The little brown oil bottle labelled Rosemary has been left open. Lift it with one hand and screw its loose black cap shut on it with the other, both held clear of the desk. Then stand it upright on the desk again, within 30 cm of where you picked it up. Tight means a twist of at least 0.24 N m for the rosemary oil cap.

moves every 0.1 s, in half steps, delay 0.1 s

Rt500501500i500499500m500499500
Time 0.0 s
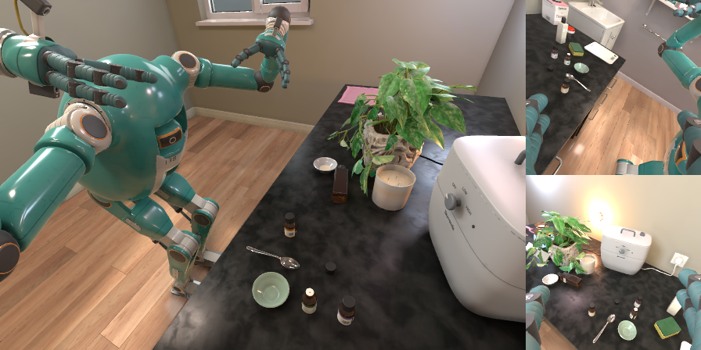C538 R450527346594534505512481403126t500425646i512574647m488574647e390571305 L494555437471542414408463513126t500575645i512426647m488426647e494590528

R504504500500500504500t500509500i500491500m500491500
R510508499503502510500t500512500i500488500m500488500
R522518497503502516500t500511500i500489500m500489500
R536530494505502520500t500508499i500490499m500490499
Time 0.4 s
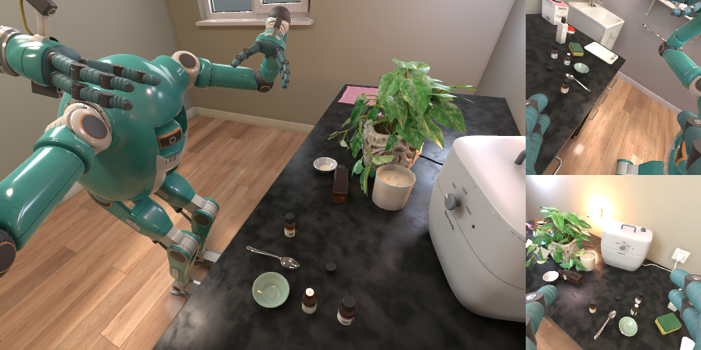C538 R452528346592539504512482402112t500435646i512564647m488564647e390569305 L494555437471542414408463513126t500575645i512426647m488426647e494590528

R550544491505504522500t500507500i500489500m500489500
R560554491503504524500t500506500i500489500m500489500
R570562490503504524500t500506500i500488500m500488500
R575568488505504522500t500507500i500489500m500489500
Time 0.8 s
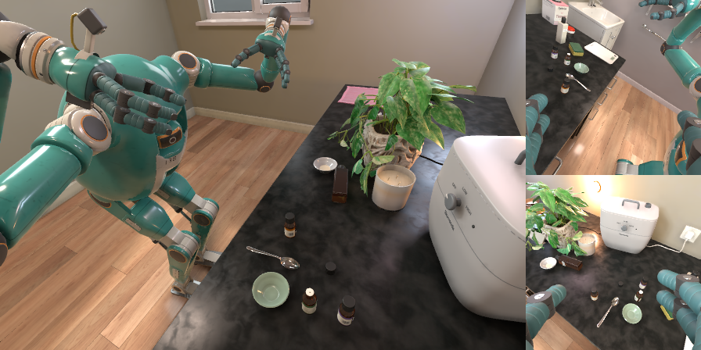C538 R465540344583556504512488401088t500444646i512549647m488549647e388566305 L494555437471542414408463513126t500575645i512426647m488426647e494590528

R579572488505506522500t500508500i500489500m500489500
R581576487503506524500t500508500i500489500m500489500
R571568488501504520500t500509500i500495500m500495500
R554552491501504514500t500509500i500495500m500495500e490440507
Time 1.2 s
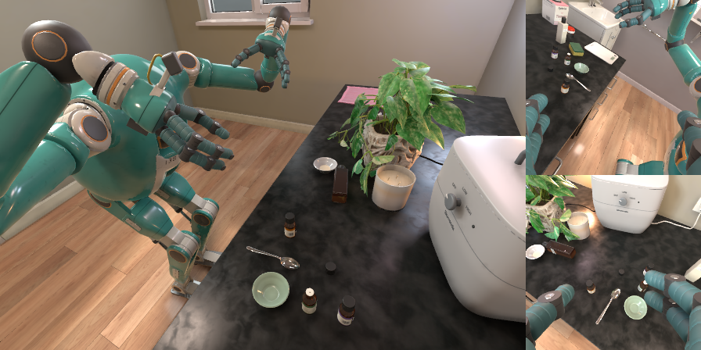C538 R481556341572569503510493401067t500453646i512537647m488537647e387557305 L494555437471542414408463513126t500575645i512426647m488426647e494590528

R544542494503504512500t500509500e504448508
R542540492503504512500t500499500i500497500m500497500e534488502
R556554491503504514500t500510498i500490498m500490498e574538498
R572572490503504520500t500501500i500499500m500499500
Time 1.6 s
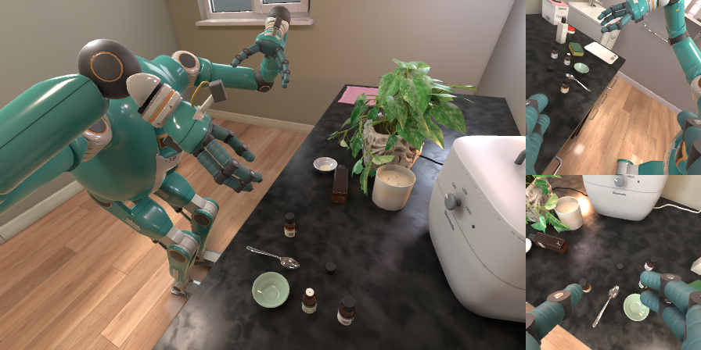C538 R489564339566575502508496400059t500459646i512535647m488535647e389551306 L494555437471542414408463513126t500575645i512426647m488426647e494590528

R578582492503504524500t500514498i500492499m500492499
R576584492501506524500t500500501i500505501m500505501
R572586490501506522500t500499500
R570584490501506522500
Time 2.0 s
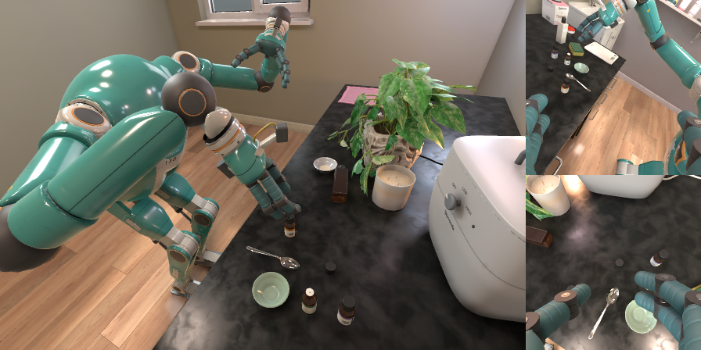C538 R506582337552585502505499400047t500467645i512531647m488531647e411563308 L494555437471542414408463513126t500575645i512426647m488426647e494590528

R566584490501508524500t500498500
R562582491501508524500
R552576493499508522500
R544572494499508522500
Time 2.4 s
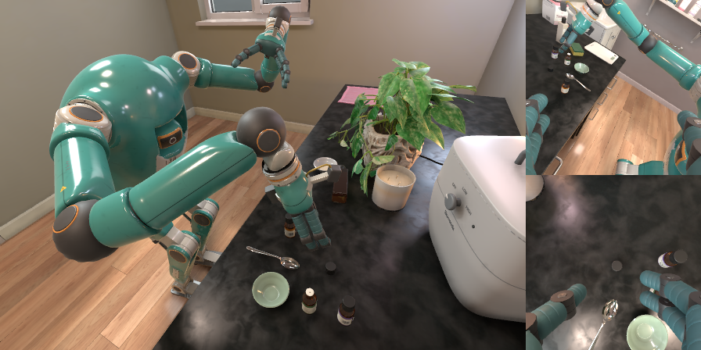C538 R520602335535594501499501400054t500464645i512535647m488535647e432572318 L494555437471542414408463513126t500575645i512426647m488426647e494590528

R536564494499508522500
R528558496499508522500
R518546497499506520500
R510536497499506520500
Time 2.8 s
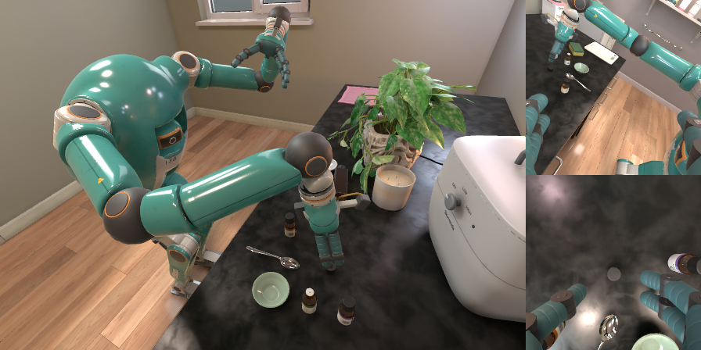C538 R526614334520598500494501400054t500464645i512535647m488535647e441573325 L494555437471542414408463513126t500575645i512426647m488426647e494590528

R506524500499506516500
R502514502501504512500
R500506500500502506500
hold
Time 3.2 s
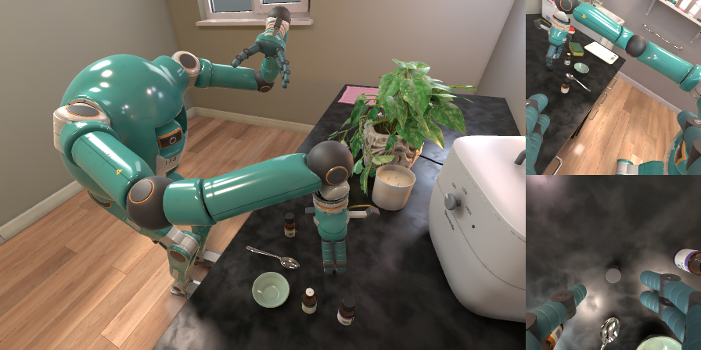C538 R527619334509600499491500400054t500464645i512535647m488535647e448573332 L494555437471542414408463513126t500575645i512426647m488426647e494590528

hold
R500508500t500502500i500497500m500497500
R502516500t500505500i500495500m500495500
R502526502i500495500m500495500
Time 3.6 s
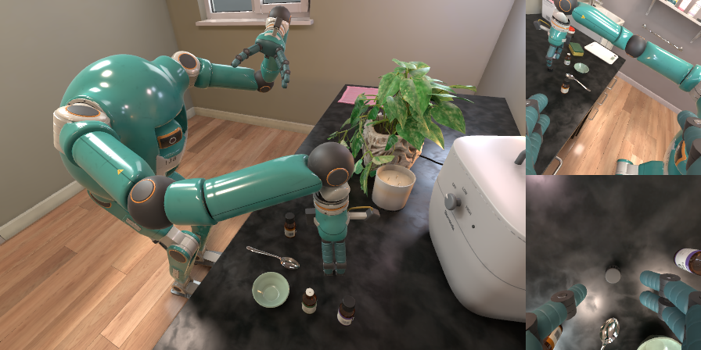C538 R527620334509600499491500400051t500465645i512533647m488533647e448574332 L494555437471542414408463513126t500575645i512426647m488426647e494590528

R502530502t500505500i500494500m500494500
R502534502i500497499m500497499
R502532500t500514496i500489497m500489497
R502530500t500504499i500496499m500496499
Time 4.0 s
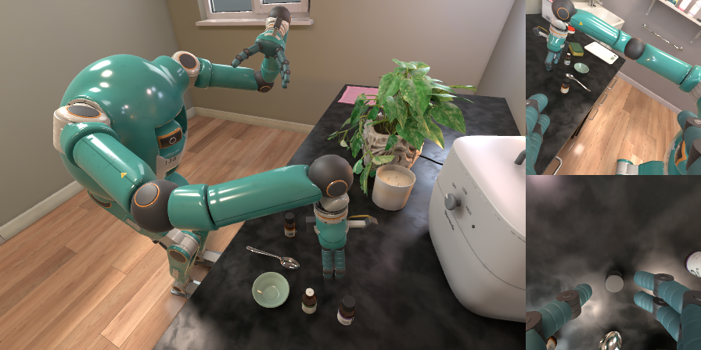C538 R527626334509600499491500400041t500470645i512528647m488528647e448576332 L494555437471542414408463513126t500575645i512426647m488426647e494590528

R500524500500502500500t500511497i500491498m500491498
R500516500t500494502i500504501m500504501
R500510500
Rt500493502
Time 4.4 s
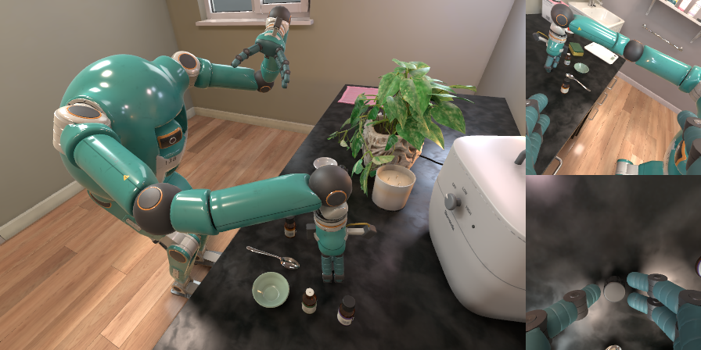C538 R527631334509600499490500401030t500476644i512523645m488523645e448578333 L494555437471542414408463513126t500575645i512426647m488426647e494590528

Ri500503501m500503501
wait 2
Rt500508500i500492500m500492500
Rt500512500i500488500m500488500
R500498502t500509500i500492500m500492500
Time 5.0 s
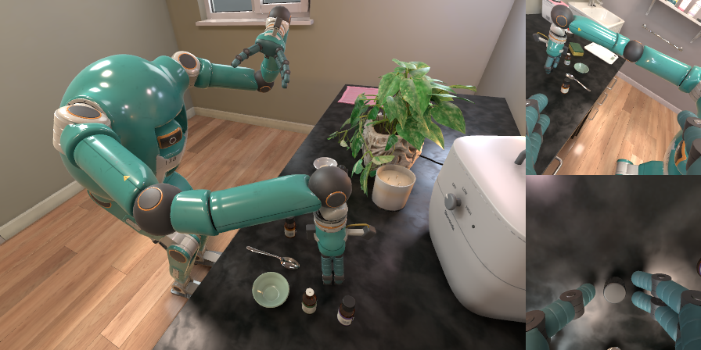C538 R527631334509600499490500401032t500475645i512524647m488524647e448579333 L494555437471542414408463513126t500575645i512426647m488426647e494590528

R500500502500498500500t500508497i500493498m500493498
R500500500t500502500i500497500m500497500
Rt500509497i500493498m500493498
Rt500520491i500484494m500484494
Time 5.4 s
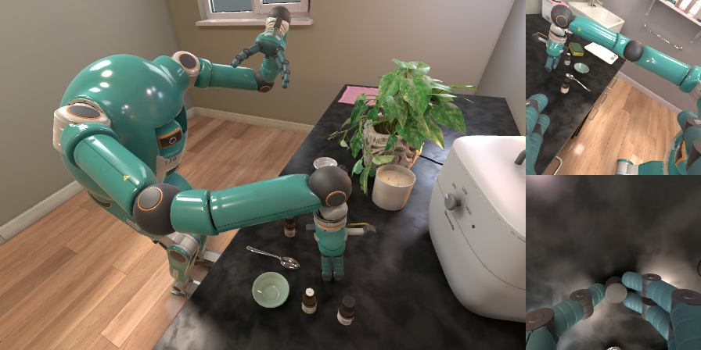C538 R527631334509600499491500400015t500484645i512516646m488516646e448579333 L494555437471542414408463513126t500575645i512426647m488426647e494590528

R500500500498498500500t500530483i500476489m500476489
Rt500525486i500480491m500479490
Rt500522489i500482492m500480491
Rt500519491i500484493m500481492
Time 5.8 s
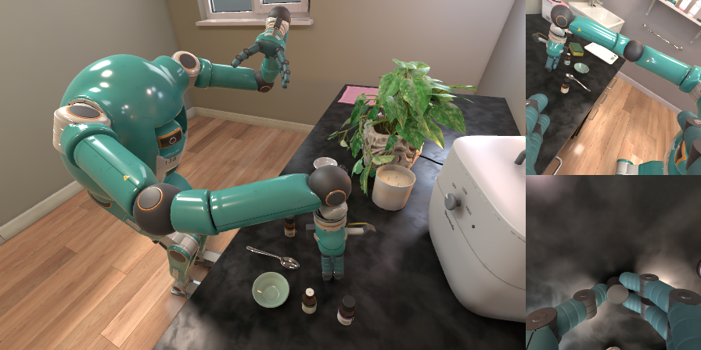C538 R527631334509600499492499400011t500487643i512514645m488516646e448579333 L494555437471542414408463513126t500575645i512426647m488426647e494590528

Rt500518492i500485494m500482493
Rt500517492m500483493
Ri500486495m500484494
R500498502t500515493i500488495m500485494
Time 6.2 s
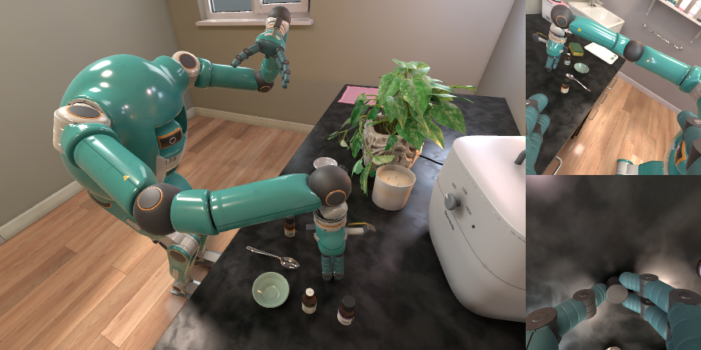C538 R527631334509600499492499400011t500486644i512514645m488515646e448579333 L494555437471542414408463513126t500575645i512426647m488426647e494590528

R498488506500498500500i500488496m500486495
R497478514502496500500t500514494i500489496
R494470536502492500500m500487495
R492470563500490500500t500513495
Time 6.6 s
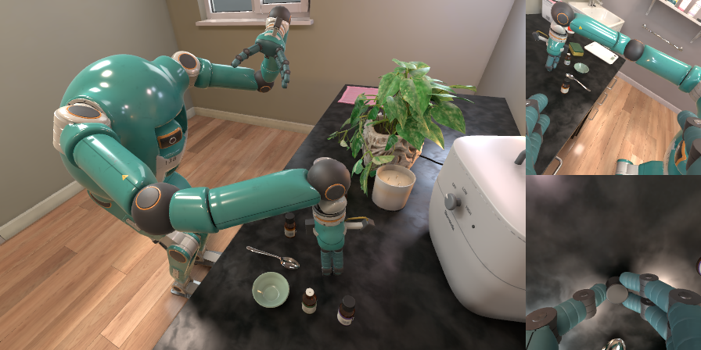C538 R527627338509600500495500400012t500486644i512514646m488516646e448577332 L494555437471542414408463513126t500575645i512426647m488426647e494590528

R489472583500490500500i500490496
R485480593500492500500t500512495m500488496
R485486597500492500500i500491497
R486492599500490502500t500511495m500489496
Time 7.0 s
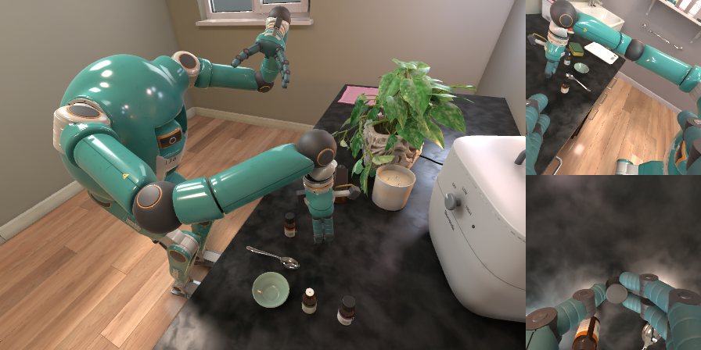C538 R524622357509600500501499400012t500486644i512514646m488516646e449578334 L494555437471542414408463513126t500575645i512426647m488426647e494590528

R486494599502490502500i500492497e520514529
R486498599502490500500t500510496m500490496
R485504595500492500500
R485508591500492502500i500493497
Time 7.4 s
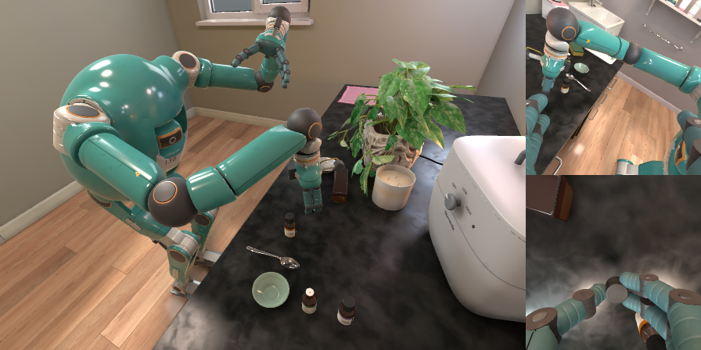C538 R520622378509600500508500400012t500486644i512514646m488516646e453580340 L494555437471542414408463513126t500575645i512426647m488426647e494590528

R487512583502490502500
R488516575502490500500
R490520563500490500500
R493524550500490500500
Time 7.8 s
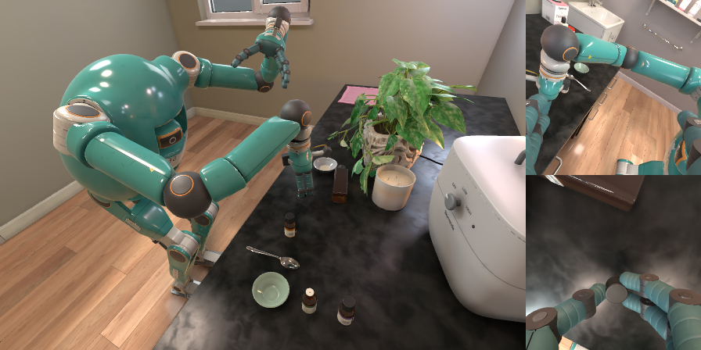C538 R518625394508600501516500401012t500486644i512514646m488516646e457583347 L494555437471542414408463513126t500575645i512426647m488426647e494590528

R496526532500492500500
R497528518500492500500
R498520508502494500500
R498512502502496500500
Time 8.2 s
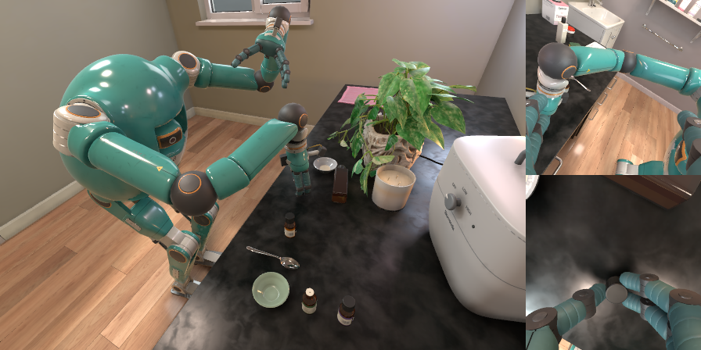C538 R517630399508600502521500402012t500486644i512514646m488516646e458585349 L494555437471542414408463513126t500575645i512426647m488426647e494590528

R500504500
R500502500
hold
Rt500511495m500488495
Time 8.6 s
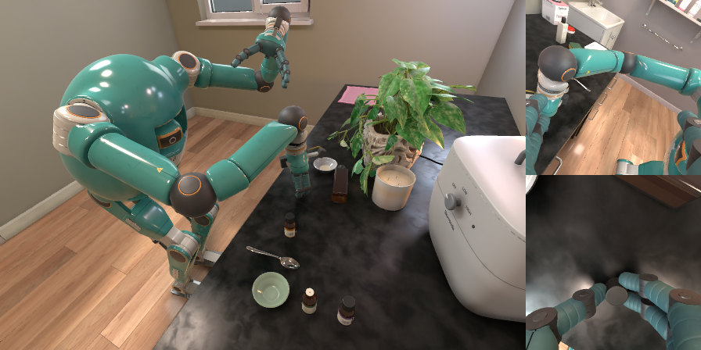C538 R517631400508600503522501402012t500486644i512513645m488516646e457586349 L494555437471542414408463513126t500575645i512426647m488426647e494590528

Rt500512495
hold
Ri500493498
hold
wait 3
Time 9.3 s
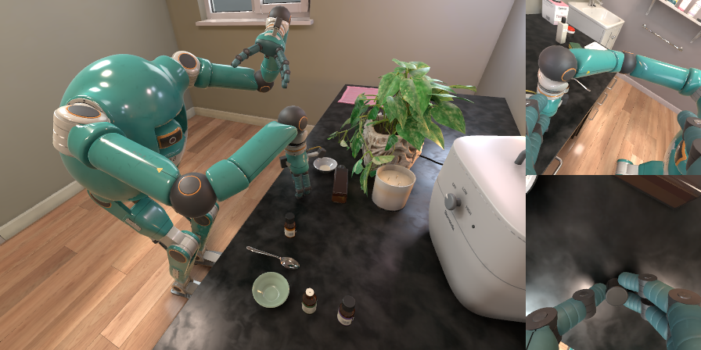C538 R517631400508600503522501402012t500486644i512513645m488516646e457586349 L494555437471542414408463513126t500575645i512426647m488426647e494590528

Ri500495499
hold
hold
Rt500510496i500498500m500488496
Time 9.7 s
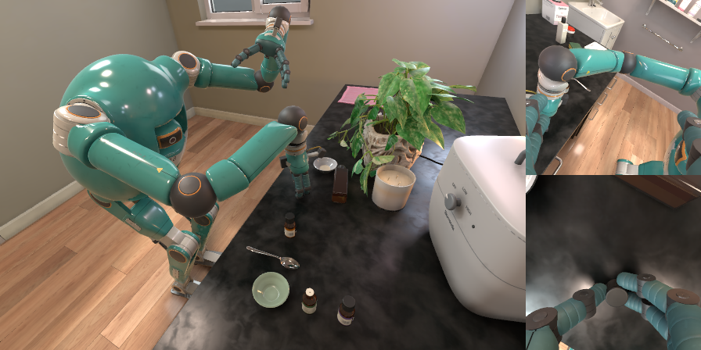C538 R517631400508600503522501402011t500486644i512511645m488517646e457586349 L494555437471542414408463513126t500575645i512426647m488426647e494590528

Rt500505498i500499500m500494498 L500502498504498502500t500492500i500509500m500509500
R500500500500498500500t500500499i500500499m500499500 L502504496510496505500t500488500i500512500m500512500
Rt500498500i500501500m500501500 L506508492517492511500t500489500i500511500m500511500
Rt500497500i500503500m500502500 L509514485523488515500t500491500i500511500m500511500
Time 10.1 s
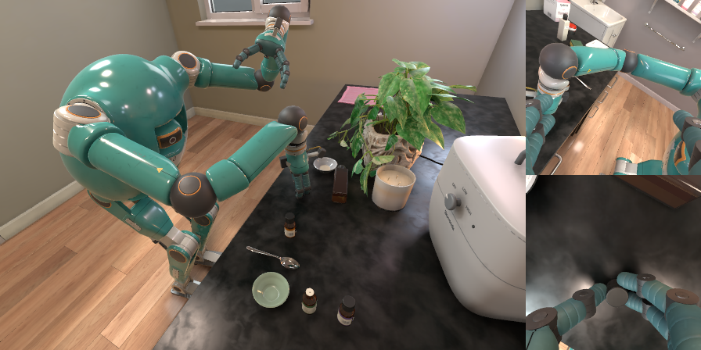C538 R517631400508600503523501403013t500485644i512512645m488518647e457586349 L495555437472545415409460509113t500566646i512436647m488436647e495587528

R500498500t500497500i500504500m500504500 L511522477525486517500t500493500i500511500m500511500
R500492500t500492500i500511500m500508499 L515528473527484517500t500494500i500511500m500511500
R500482500t500484501i500522501m500517500 L518534469527484515500t500494500i500511500m500511500
R500470500t500479501i500524501m500520500 L520538465527484515500t500494500i500511500m500511500
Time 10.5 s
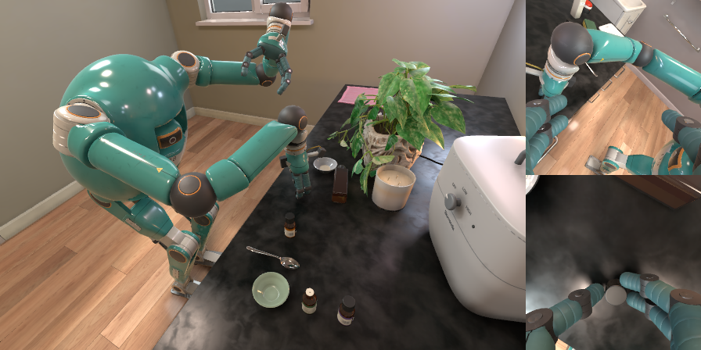C538 R517630400508600503523501403025t500479645i512519645m488524646e458585349 L498561432474558422414449490092t500557646i512448647m488448647e498581525

R498460496500500496500t500483501m500514501 L520540461525482515500t500493500i500511500m500511500
R495450490499502490500t500490500i500509500m500507500 L522544461525480515500t500492500i500511500m500511500
R491440474499504484500e484466459 L522546461527480513500t500491500i500505500m500505500
R479432451501506480500e468460436 L522548461527480511500t500491500i500505500m500505500
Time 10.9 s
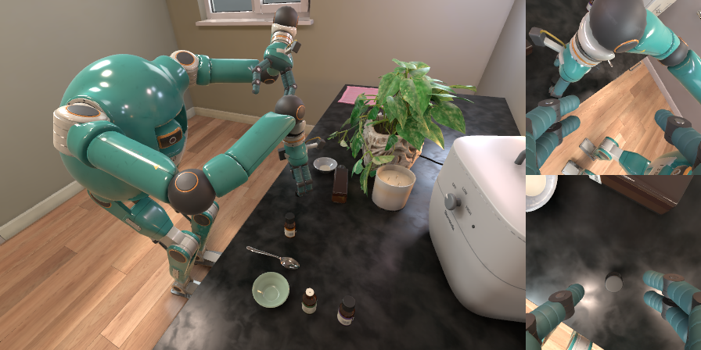C538 R516620398513599502522499402062t500460646i512539646m488540647e456580344 L502571424477569431423444469071t500549646i512461647m488461647e501577517

R470434430501506478500 L522548461525478511500t500491500i500503500m500503500
R465446418501506476500 L520548461525478511500t500491500
R465456410501506474500 L520548461525478511500t500494499i500508499m500508499
R463466406503506476500 L520550463525476509500t500498500i500501500m500501500
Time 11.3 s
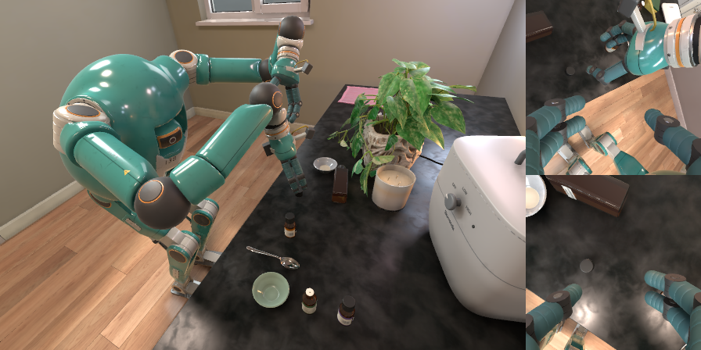C538 R511608385528596501518496402064t500459645i512539646m488540647e447575331 L506580417480578441433445450058t500540646i512464647m488464647e502576510

R462474402503506476500 L520552463524476507500t500499500
R464480400503506476500 L520552465522476507500
R464486400503504476500 L518552465522476507500
R466492398503506476500 L516552467524474505500
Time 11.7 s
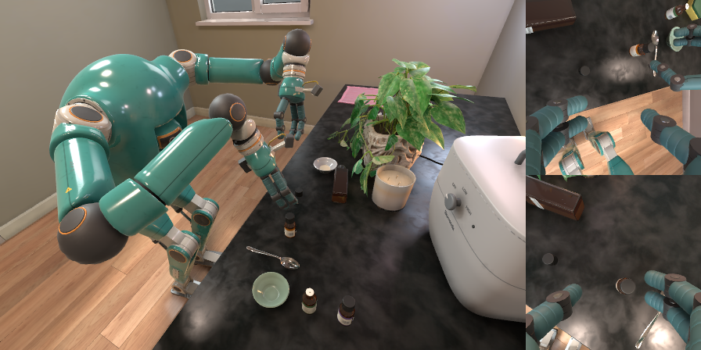C538 R504602364546589501512495401064t500459645i512539646m488540647e425572314 L511591409484587453447452430054t500537646i512466647m488466647e503574500

R466498396503506474500 L516554469524474503500
R468502396503506474500 L515554473522474503500
R472508397501506474500 L513552475522472503500
R476516399501506474500 L511548479522472501500
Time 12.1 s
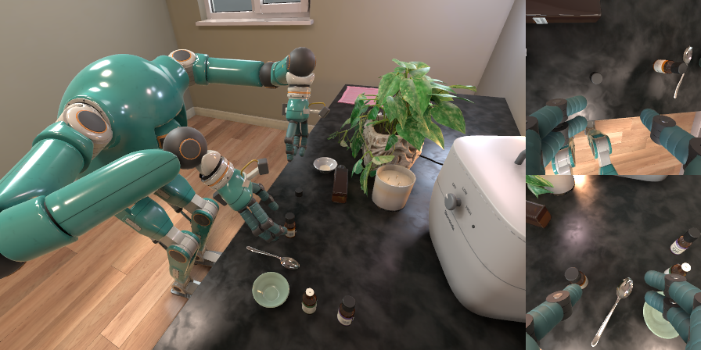C538 R496601340564577500506495400064t500459645i512539646m488540647e389558305 L514605402489594468465466413054t500536646i512465647m488465647e503574487

R483526405503504474500 L509546481520472501500
R491534414503504474500 L507542486520474499500
R498540430503504476500 L505538490520474499500
R503542452503502478500 L504530492518476497500
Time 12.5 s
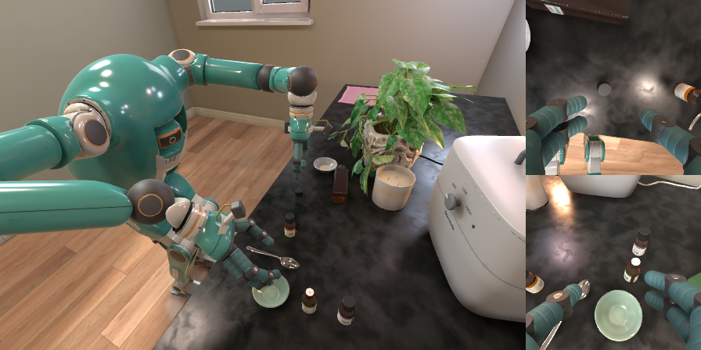C538 R493607320577564499502496400064t500459645i512539646m488540647e380542309 L516614399494598482484481403054t500536646i512465647m488465647e501573478

R508542469505502480500 L502524494518476497500
R513542483505502478500e489576483 L500520496518476497500
R516538491503502478500e481602483 L500518498518476495500
R510528493503504482500e473594489 L500510498512480495500
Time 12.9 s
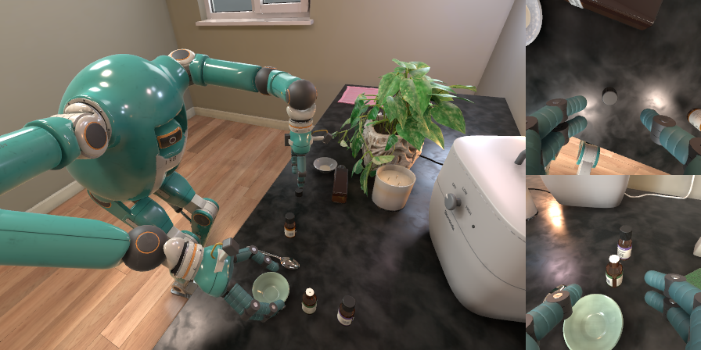C538 R495616315586551500500499400064t500459645i512539646m488540647e378556306 L517620398498600495502495400054t500536646i512465647m488465647e499573471

R506512498501502488500e482566497 L500506498508488498500
R502504498500502494500e490534499 L500502500504494500500
R502502500 L500500500
hold
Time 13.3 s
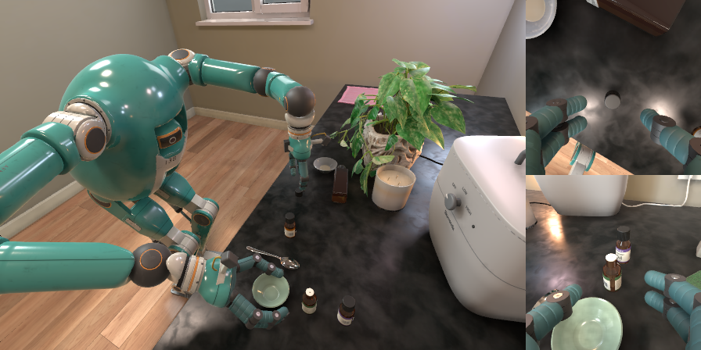C538 R497618314590544499499500400064t500459645i512539646m488540647e375564306 L517621398500600500510500400054t500536646i512465647m488465647e498572469

L500500500
Rt500504500i500496500m500496500 L500502500t500495500i500505500m500505500
R508506500t500505500i500495500m500495500 L500508500
R516514499t500505500i500495500m500495500 L498514500t500494500i500506500m500506500
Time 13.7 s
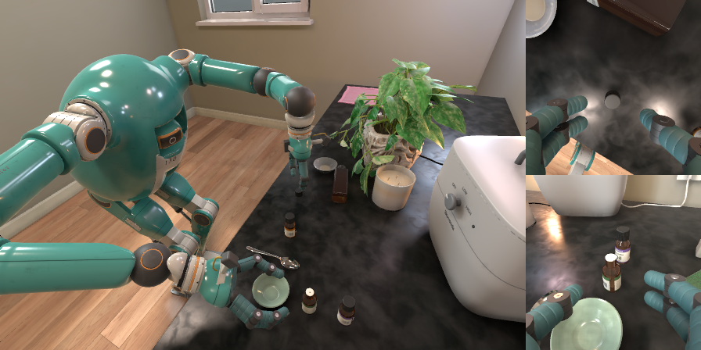C538 R497619314590544498498500400059t500462645i512537646m488538647e376565305 L517621398500600500510500401048t500533646i512468647m488468647e498573469

R526520501t500505500i500495500m500495500e520536499 L498524498t500496499i500503499m500503499
R534526502502500500500t500501500i500499500m500499500e528548500 L498530498t500485496i500511497m500511497
R538528502t500510498i500493499m500492499e532550502 L498532498t500494499i500504499m500504499
R538526502t500502500i500498500m500497500e530542502 L498532500t500488497i500510498m500510498
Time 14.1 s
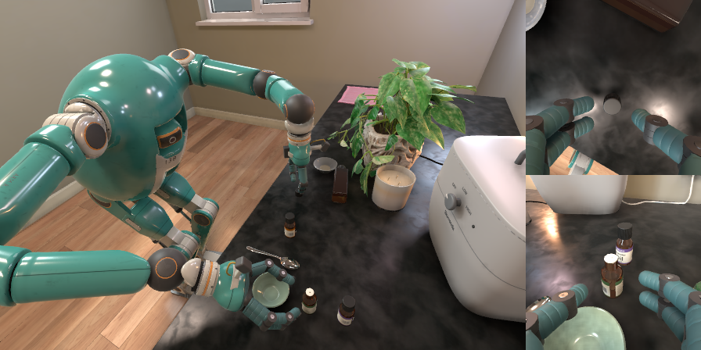C538 R504624314590544499498501400050t500467645i512533646m488534647e381574305 L516627397500600500510500400029t500522644i512476645m488476645e497575469

R534522502500498500500t500510498i500492499m500492499e530538504 L498528500t500506502i500496502m500496502
R528518502t500497501i500501501m500501500e524532505 L500522500500502498500i500496501m500496501
R520510501e518524505 L500514500
R510508499502500502500t500495501e508516504 L500512500500500500500
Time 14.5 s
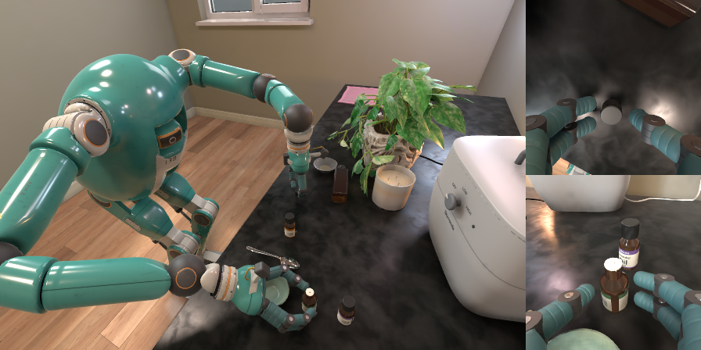C538 R510628314590544500499501400044t500469645i512530647m488530646e387581306 L516632398500600500509500400036t500527645i512474646m488474646e497578470

Re504508502
R500502500
hold
hold
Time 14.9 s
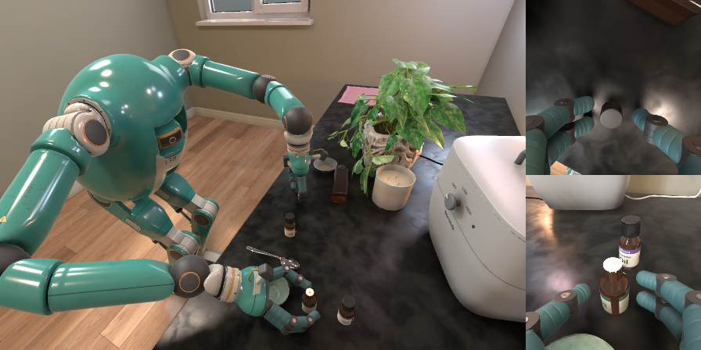C538 R511628314590544500499502400047t500467645i512531647m488531646e387582307 L516633397500600500509500400038t500528646i512473646m488473646e497578470

R500498500t500504500i500495499m500496500 L500500502t500495500i500503500m500503500
R500498498t500505500 Lt500488500i500511500m500511500
R500498498498502500500t500505500i500495500m500496500 L500500502500498500500i500511500m500511500
Rt500505500i500496500m500496500 Lt500494500i500506500m500506500
Rt500505500i500496500m500496500 Lt500497500i500505500m500505500
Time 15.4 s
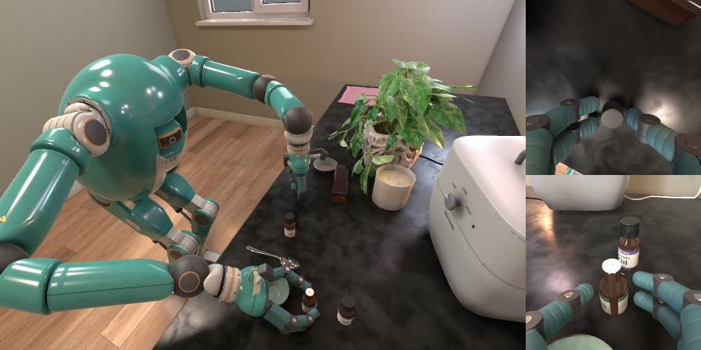C538 R511628314590544499499501400039t500472645i512527646m488528646e387582307 L516633398500600500510500400022t500519646i512480646m488480646e497578470

R500500500498498498500t500505500i500495500m500496500 Lt500493498i500505499m500505499
Rt500505500i500495500m500496500 Lt500499500i500503500m500503500
Rt500505500i500495500m500496500 L498500498500498500500t500493497i500504498m500504498
Rt500505500i500495500m500496500 Lt500487494i500509496m500509496
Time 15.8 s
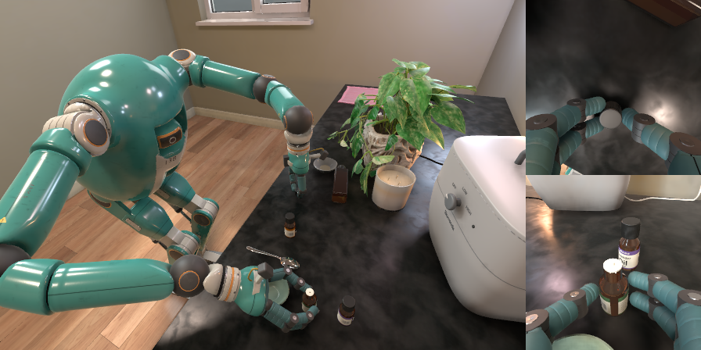C538 R511628314590544499499500400027t500478645i512521646m488523646e386583307 L516633398500600500510500401015t500516646i512484647m488484647e497578470

Rt500499500i500500501m500496500 L500500500t500486494m500510496
Rt500501500i500499500m500501500 Lt500488495i500508497m500509497
Rt500514495i500490496m500491497 Lt500486494i500509497m500511496
Rt500527488i500480492m500482493 Li500510497
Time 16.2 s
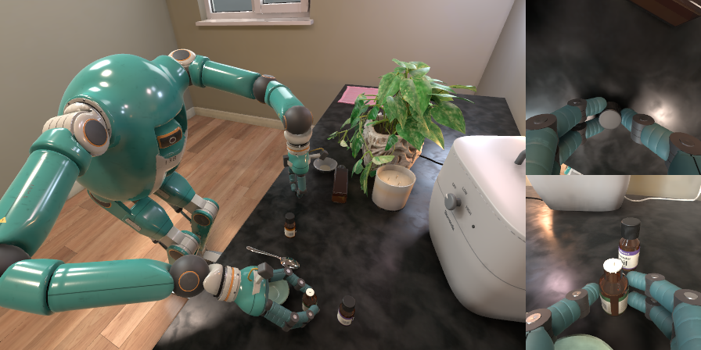C538 R511628314590544499499500400025t500479646i512521647m488521646e386583307 L516633398500600500511500401012t500514645i512485646m488485646e497578470

Rt500534481i500473488m500474489
R500498500t500531482 L500498500t500487495
R500490500i500473488m500473489 L500494500500494500500
R502478500t500529484 L500490500500490500500t500488495i500509497m500510497
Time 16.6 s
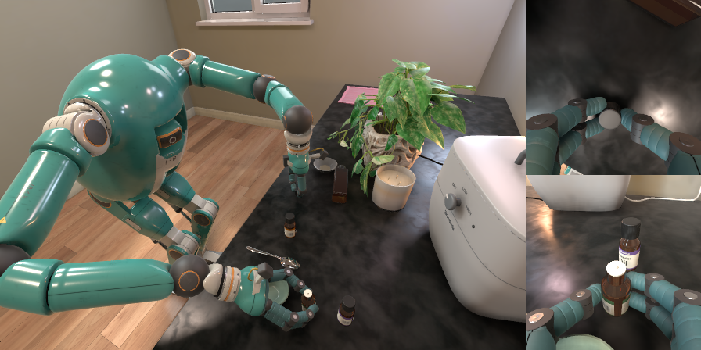C538 R511627314590544499499500400020t500484644i512520646m488521646e386582307 L516632398500600500512500401012t500514645i512485646m488485646e497578470

R500458504 L500482500500486500500t500489495i500508497m500509497
R501440510 L500472500500482500500t500490496i500507497
R499422520498494502500 L498464498500480500500t500491496m500508497
R498414532498490502500 L498458498500480500500i500507498
